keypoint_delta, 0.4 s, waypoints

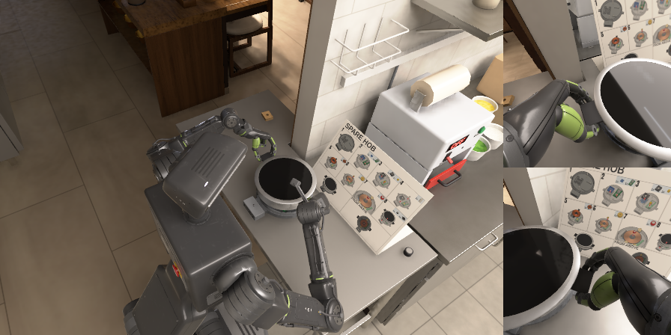R 227 1100 758, -25 88 40, 85 1 53, 40, tips 14 18 124, 24 75 126, 6 71 125, -10 43 56, -22 42 51. L 80 1097 992, 23 88 -41, -85 -2 -52, 41, tips 15 -19 125, 24 -76 125, 6 -73 125, -10 -43 56, -22 -41 51. Base. Camera 1205, 2 76 65, 100 -2 0

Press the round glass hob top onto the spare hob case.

R506518504512500507488500493t501524495i499486497m500492498r500500500l501500500 L505518503515500509489500495t503476495i499513498m500509497r500500500l500500500 B500500500
